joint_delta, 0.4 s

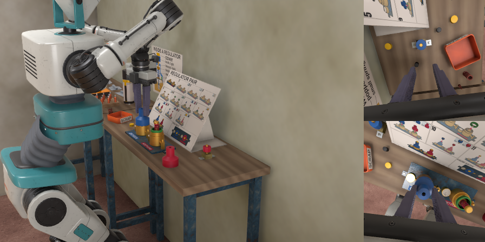R joints 121 -3 -116 99 -60 62 74, 349 61 103, 0 0 -100, 23 -97 0, 37. L joints 102 58 -107 103 94 -82 132, 459 303 79, 0 0 -100, -100 2 0, 43. Torso joints 254. Base. Camera -354 -1477 629, 47 82 -32, 87 -50 0

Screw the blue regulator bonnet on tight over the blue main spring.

R437527557502426560060500 B500500500
